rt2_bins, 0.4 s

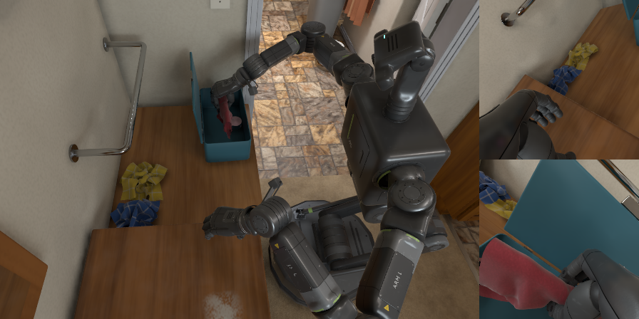R 504 -326 156, 14 1 -99, 99 7 14, 3, tips 15 27 123, 22 46 124, 4 44 124, -13 47 122, -27 68 109. L 488 213 223, 0 0 -100, -90 43 0, 55, tips 15 -12 124, 21 -82 125, 4 -82 125, -12 -82 121, -27 -84 109. Base. Camera 502 571 1021, -6 -60 -80, -100 5 3

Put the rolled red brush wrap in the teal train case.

0 131 129 119 128 128 126 255 128 128 128 128 128 128 128 128 128 128 128 128 128 128 128 128 128 128 128 128 128 110 128 128 128 128 128 128 128 128 128 128 128 128 128 128 128 128 128 128
